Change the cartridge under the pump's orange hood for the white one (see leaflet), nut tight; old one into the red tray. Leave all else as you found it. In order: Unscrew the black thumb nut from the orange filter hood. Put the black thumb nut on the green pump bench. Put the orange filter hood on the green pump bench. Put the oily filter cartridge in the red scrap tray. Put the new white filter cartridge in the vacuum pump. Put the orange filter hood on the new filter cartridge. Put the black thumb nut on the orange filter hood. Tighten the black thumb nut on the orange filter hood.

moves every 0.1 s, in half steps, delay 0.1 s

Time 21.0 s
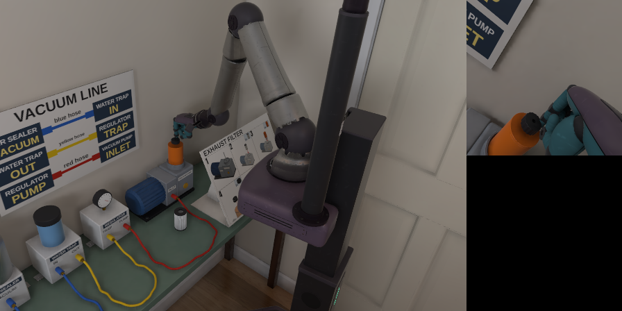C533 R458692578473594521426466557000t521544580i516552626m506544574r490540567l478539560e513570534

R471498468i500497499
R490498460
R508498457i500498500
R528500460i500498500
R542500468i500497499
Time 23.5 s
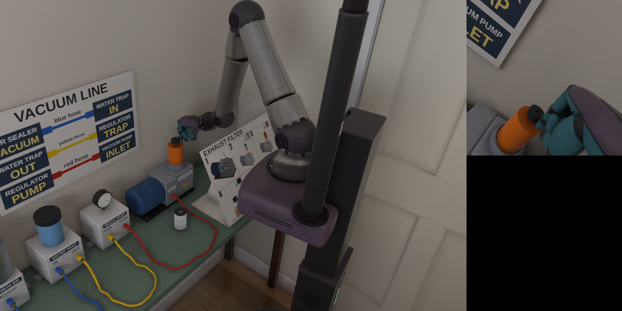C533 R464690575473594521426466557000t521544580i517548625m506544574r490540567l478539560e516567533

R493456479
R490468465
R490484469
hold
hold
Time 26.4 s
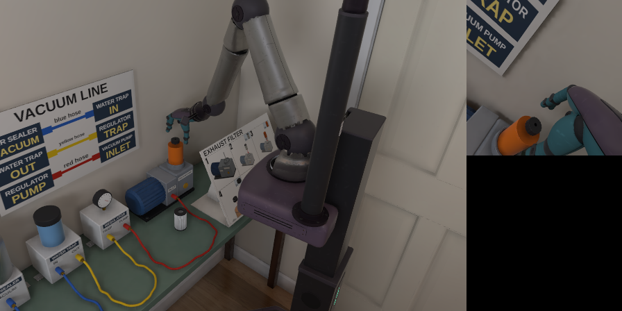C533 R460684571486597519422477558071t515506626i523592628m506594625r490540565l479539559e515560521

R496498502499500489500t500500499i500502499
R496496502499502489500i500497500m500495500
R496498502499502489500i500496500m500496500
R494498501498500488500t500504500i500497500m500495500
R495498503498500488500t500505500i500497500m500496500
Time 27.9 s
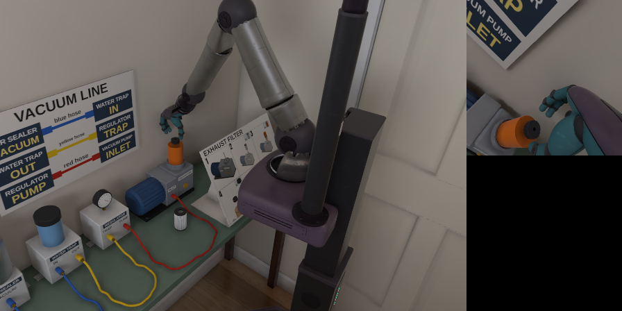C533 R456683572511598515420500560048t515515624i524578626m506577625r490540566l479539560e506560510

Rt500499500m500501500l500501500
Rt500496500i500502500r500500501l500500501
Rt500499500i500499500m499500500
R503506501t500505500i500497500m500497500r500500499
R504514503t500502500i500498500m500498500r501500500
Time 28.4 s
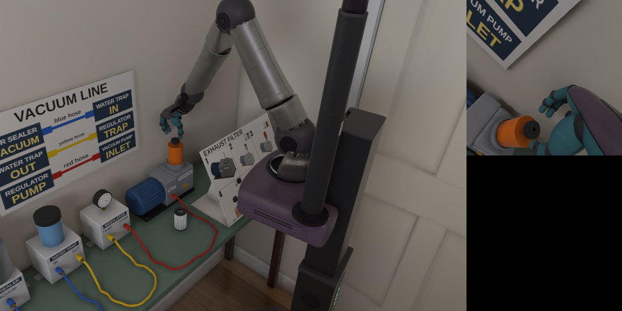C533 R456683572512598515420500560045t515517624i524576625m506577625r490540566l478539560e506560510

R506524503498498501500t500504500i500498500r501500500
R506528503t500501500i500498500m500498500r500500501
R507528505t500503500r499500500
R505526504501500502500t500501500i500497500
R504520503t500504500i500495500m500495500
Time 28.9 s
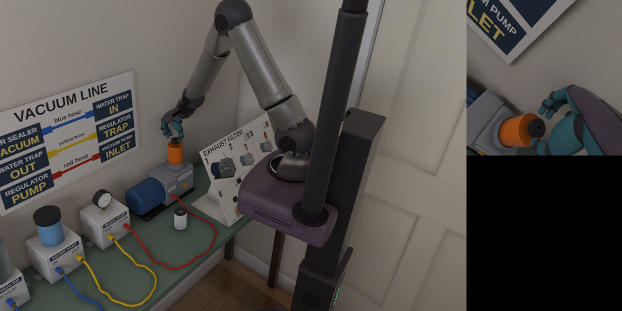C533 R457689573511598515419500559037t515521624i523573626m506573625r490540566l479539560e504563515

R504512503t500504500i500495500
R504506500i500495500m500495500
Rt500504500i500494500m500495500
Rt500504500i500494500m500495500
Rt500499500i500499500m500495500
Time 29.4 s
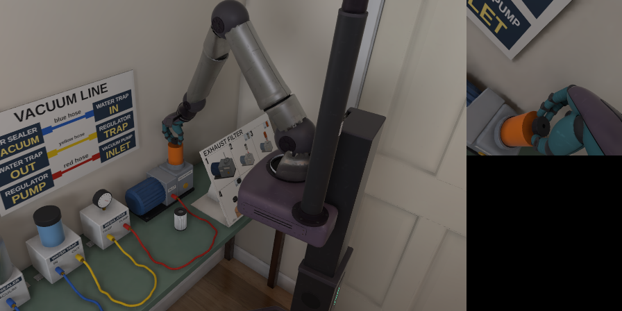C533 R457692573511598515419500559027t515525624i524566626m506567625r490540566l478539560e503565516

Rt500503499i500497499m500499499
Rt501508498i499496498m500498498r500500498l501500498
Rt501513497i499493498m500496498r500500497
Rt501510498i499495499l501500497
R502500499500486500500i499494499r500500497
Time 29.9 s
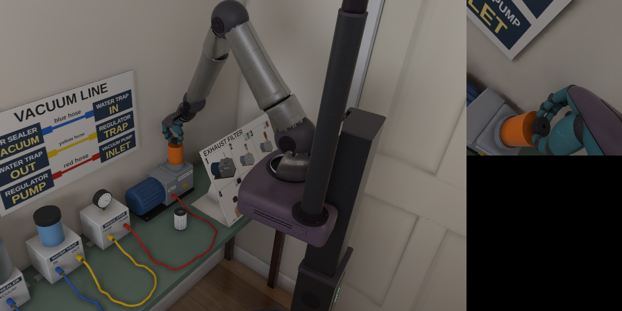C533 R457692573511598515419500559025t515526624i524566625m506566625r490540564l479539558e503565516

R502500499500470500500r500500497l501500498
R504500500500458500500t501507499m500496499l500500498
R504500500498456501500t502508498r500500497l500500498
R504498500498454501500t502510498l500500498
R504498500498456501500t502511497i499494498m500496498r500501497l500501498
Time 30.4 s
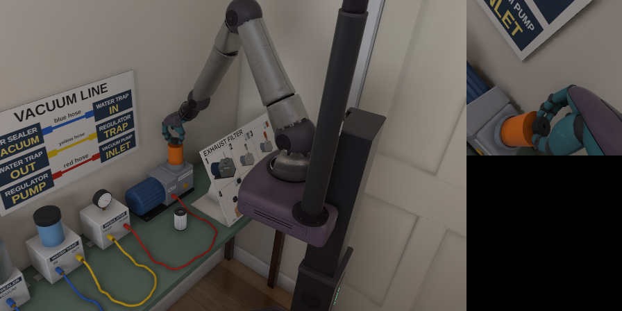C533 R457692573507598517407500537025t515526624i524565626m506566625r490540560l479540555e519565532

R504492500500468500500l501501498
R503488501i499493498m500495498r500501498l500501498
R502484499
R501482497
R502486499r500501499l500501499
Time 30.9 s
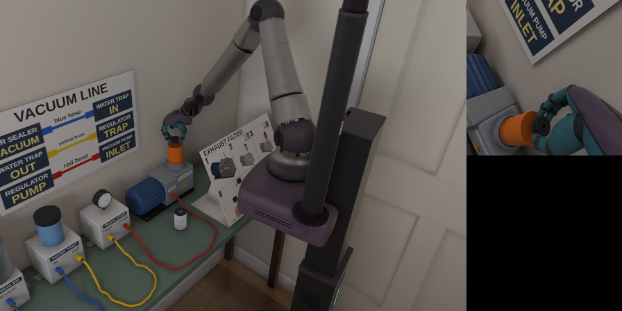C533 R458690574504598518402500520024t516526624i524566625m506566625r490541557l478541552e530566539

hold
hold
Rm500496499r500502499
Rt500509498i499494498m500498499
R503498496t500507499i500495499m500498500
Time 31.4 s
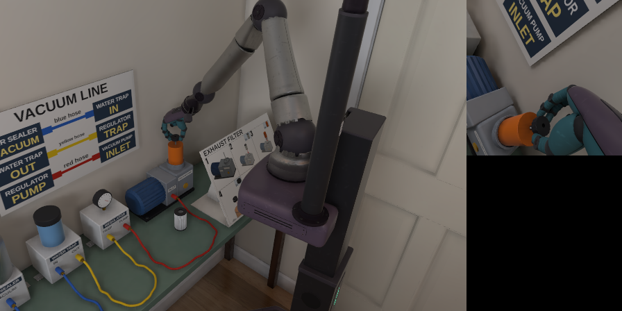C533 R458688574504598518402500520024t516526624i524566625m506565625r490542556l478542551e530566539

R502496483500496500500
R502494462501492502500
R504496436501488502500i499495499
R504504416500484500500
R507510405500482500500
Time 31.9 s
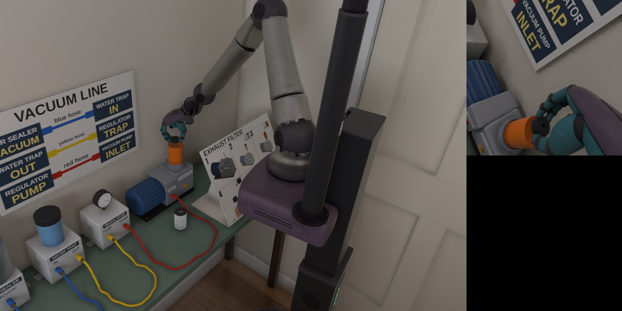C533 R458688566502598519401499515025t515526624i524566626m506566625r490543556l478542551e529563536

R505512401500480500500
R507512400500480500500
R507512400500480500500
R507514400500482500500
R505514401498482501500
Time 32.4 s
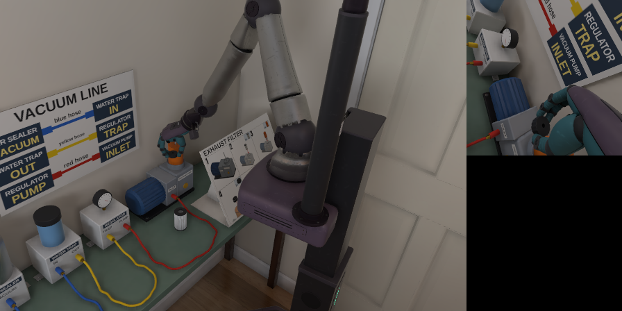C533 R459691544499598519400500499025t515526624i524566626m506566625r490543556l478542551e522560527

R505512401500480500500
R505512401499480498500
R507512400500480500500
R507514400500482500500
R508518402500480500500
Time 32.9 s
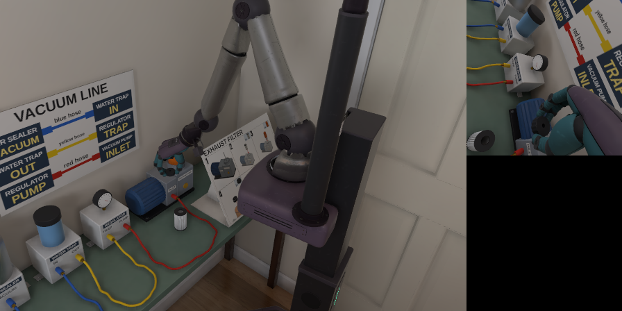C533 R459694521497598519401500484025t515526624i524566626m506566625r490543556l478542551e514559518

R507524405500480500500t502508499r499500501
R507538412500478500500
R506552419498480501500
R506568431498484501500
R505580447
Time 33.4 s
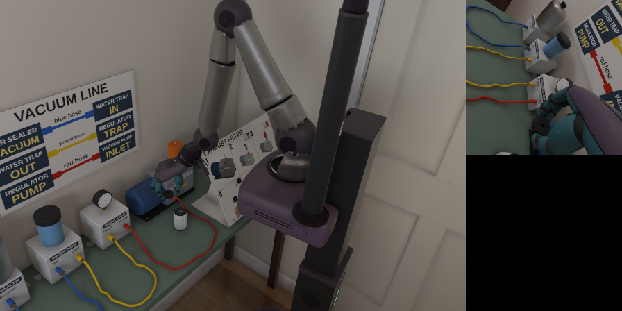C533 R460703500494598518405500469025t516526625i524566626m506566625r489543557l478542551e499567513

R504590466e408592503
R505596479e414602510
R504598491e424608512
R505600497e435612515
R504600500e445612516
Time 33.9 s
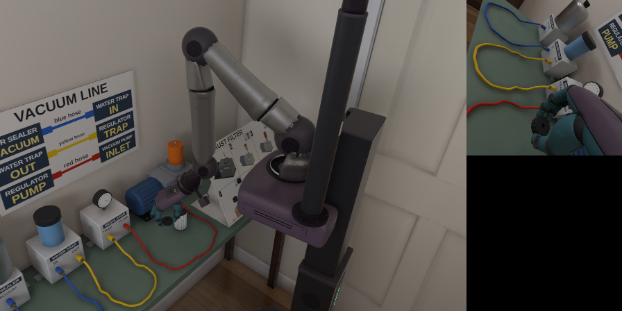C533 R460724494493598517406499467025t516526625i524566626m506566625r489543557l478542551e480590514

R504596500e455608513
R503582501e466590509
R503562501t501509498i499494499m500497499r500500499e478570505
R502536499t501507498m500498499e489540504
Ri499494498e496518502
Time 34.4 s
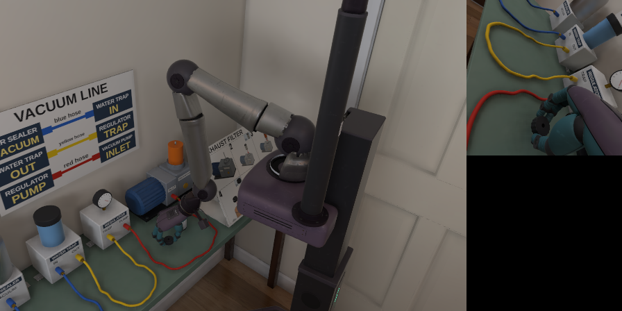C533 R461743494493598517406499467024t516526625i524566626m506566625r489543556l478542551e472609516

hold
R503498501t501508498
hold
hold
hold
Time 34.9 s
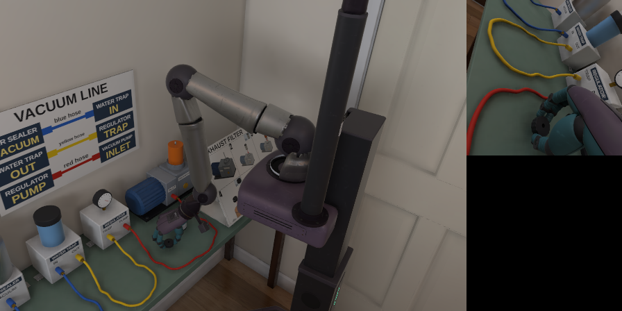C533 R461744494493598517406499467025t516526624i524565625m506565625r490543556l478542551e472609516

R502508504497500499500
R502516504
R502520504497500499500
R503516501497500499500t500506499i499496499
R503510501t500502500i500499500m500499500
Rt500499500i500501500m500501500
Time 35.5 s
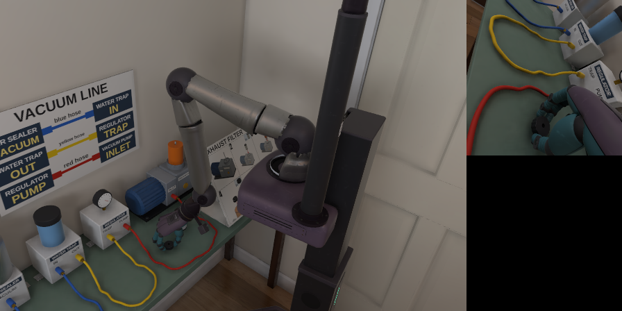C533 R461748494494599515406499467025t515526624i524565625m506565625r490543556l478542551e472613518

Rt500497500i500504500m500504500
Rt501495500i500506500m500506500
Rt500495499i500509500m500507500r500498503l501498504
Rt500496500i500510501r501497504l500499503
Ri500509501r500499505l501498506
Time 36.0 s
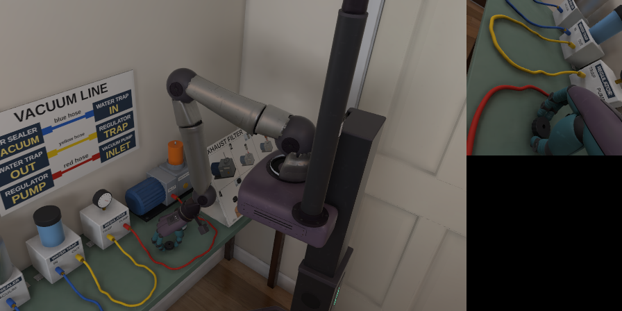C533 R461748494494599515406499467035t515520624i523570625m506572625r490542558l478541553e472613518

R503496501i500509501m500502500r500499503
R504476498i501509501l500500503
R505452497t500498500i501509500m500504500r500500502l500500502
R505424509503504501500i500501500r500500502l500500502
R505410529505506502500t500496500m500504500r500500502
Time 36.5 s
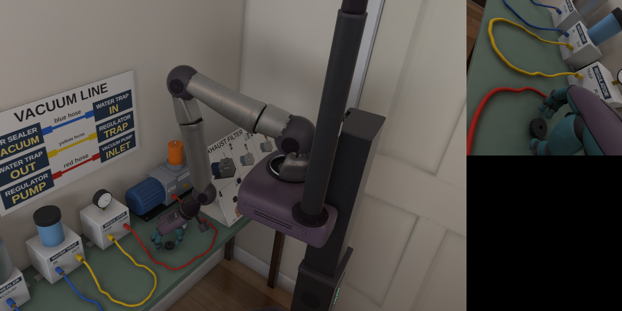C533 R461742494494599515406499467046t515518624i524582626m506576625r490541562l478540558e474605517

R500410559510510501500r500500502
R499416585512514500500t500496500i500501500m500504500r500500502l501500501
R496420598514516501500i500501500r500500502
R497422602514518501500t500496500i500503500m500504500
R496422600514518501500
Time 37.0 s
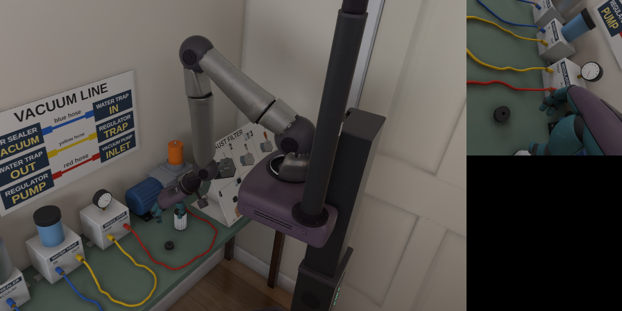C533 R460723510495597524403501476053t515513624i524581626m506581625r490540565l479539560e486583518

R497422602514518501500t500496500i500504500m500503500
R497422602516516500500
R497422602516516500500t500496500i500503500m500504500
R494422601515516503500i500502500m500503500
R495424603515518503500t500496500i500503500m500504500
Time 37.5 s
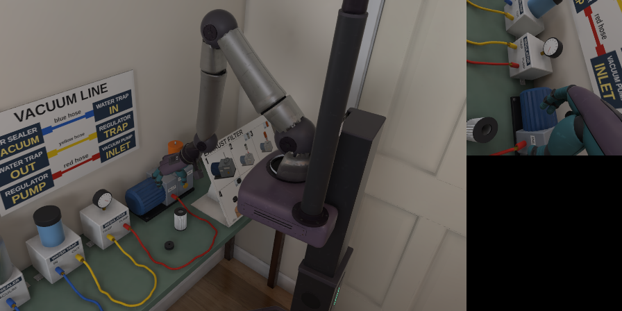C533 R459705534498593536401502489062t515508624i524585626m506585625r490540566l479539560e500567516

R496424600514518501500
R497424602514518501500t500496500i500504500m500503500
R496430600514516501500
R496444598514516501500m500502500
R498476576512510500500
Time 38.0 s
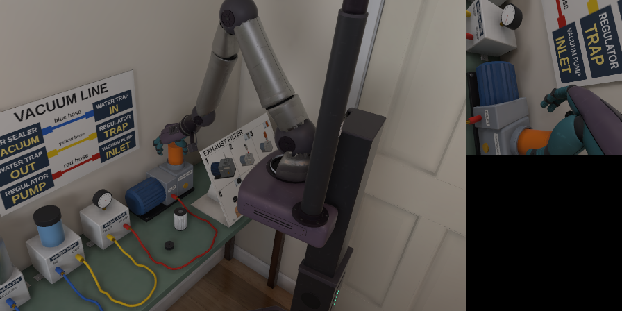C533 R458688557502589546400501503071t515504625i524590626m506590625r490540566l479539560e510559513

R501506552
R503516526
hold
hold
hold
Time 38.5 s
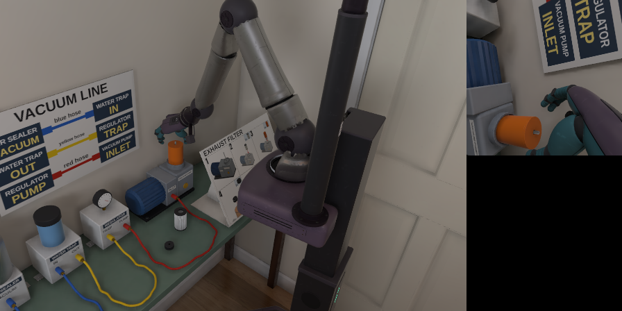C533 R457688567504587549400501506072t515503625i524590626m506590625r490540566l479539560e508561516

hold
R503514510i500501500m500499500
R503528519499502503500t500505500i500498500m500497500l500500499
R504542525t500503500i500497500l500499500
R503544526t500505500i500498500l500500499
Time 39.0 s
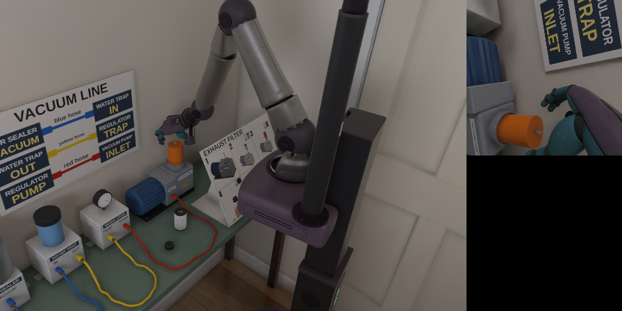C533 R457692569503587549400500507069t515505625i524590626m506589625r490540566l479539559e506565520

R503540521t500502500i500497500m500498500l500500501
R502532517t500505500i500499500m500497500l500500499
R504520511i500497500m500495500l500500501e496518525
R504512507t500504500i500496500m500495500
Rt500504500m500495500
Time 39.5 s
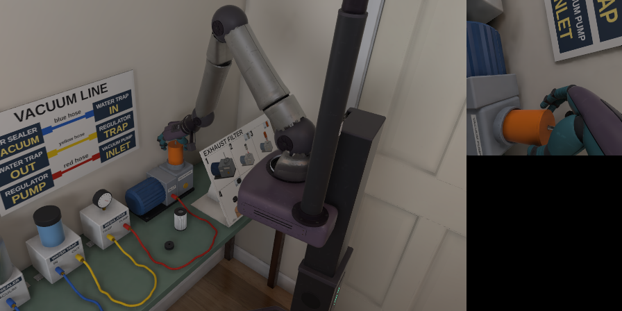C533 R458699573503587549400500507059t515511625i524586626m506584625r490540566l478539560e503570526

Rt500504500i500496500m500495500
Ri500495500m500495500
Rt500499500m500501500
Ri500500499m500499500
Rt500509499i500497499m500496499r500500499l501500499
Rt501518498i499494499m500492498r500500497l501500497
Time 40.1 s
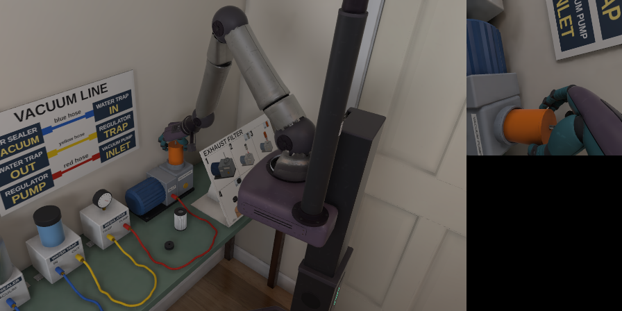C533 R458700573503587549400500507054t515511625i524581625m506580625r490540566l479539560e503571526

Rt501522497i499491500m500490498
Rr500500497l501500497
Rt501521497i499489499m500488498r500500497l501500497
hold
Rr500500497l500500498
Rr500500497l500500498
hold
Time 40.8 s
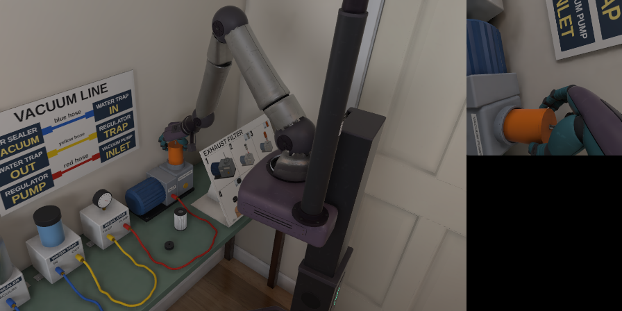C533 R458700573503587549400499507051t515513625i524580625m506579625r490540560l479539555e503571526

Rr500501497l500501498
R502494499
R502476499
R502450499r500501499l500501499
R504418500
